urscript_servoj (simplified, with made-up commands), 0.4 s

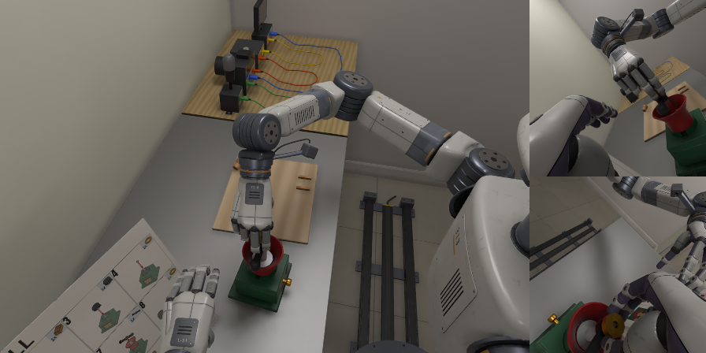R joints 98 33 -81 95 120 -73 -37, 489 -26 188, 0 -1 -100, -17 99 -1, 24, tips 15 27 124, 24 66 126, 6 65 126, -10 40 66, -21 39 60. L joints 57 52 -38 98 123 -64 -47, 539 149 203, 10 -57 -82, -15 80 -58, 96, tips 15 12 123, 21 -106 124, 4 -106 125, -13 -107 122, -28 -104 102. Torso joints 628. Base. Camera 375 408 835, 17 -67 -72, -97 -24 0
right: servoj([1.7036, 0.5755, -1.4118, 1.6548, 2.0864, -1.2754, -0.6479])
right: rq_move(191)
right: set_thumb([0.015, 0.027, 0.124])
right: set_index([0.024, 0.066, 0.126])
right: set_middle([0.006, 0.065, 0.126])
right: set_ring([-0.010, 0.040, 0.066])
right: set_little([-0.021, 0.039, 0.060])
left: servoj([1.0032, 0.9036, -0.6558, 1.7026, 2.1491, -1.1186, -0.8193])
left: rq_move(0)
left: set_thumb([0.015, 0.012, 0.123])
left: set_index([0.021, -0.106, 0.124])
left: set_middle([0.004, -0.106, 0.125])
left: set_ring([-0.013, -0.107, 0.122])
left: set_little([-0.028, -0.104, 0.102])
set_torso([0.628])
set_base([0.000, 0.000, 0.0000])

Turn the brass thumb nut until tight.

right: servoj([1.9009, 0.6715, -1.6049, 1.9665, 1.6252, -1.0318, 0.4326])
right: rq_move(240)
right: set_thumb([0.017, 0.047, 0.118])
right: set_index([0.022, 0.053, 0.122])
right: set_middle([0.006, 0.054, 0.121])
right: set_ring([-0.010, 0.040, 0.061])
right: set_little([-0.020, 0.040, 0.055])
left: servoj([1.0052, 0.9038, -0.6564, 1.7037, 2.1479, -1.1187, -0.8167])
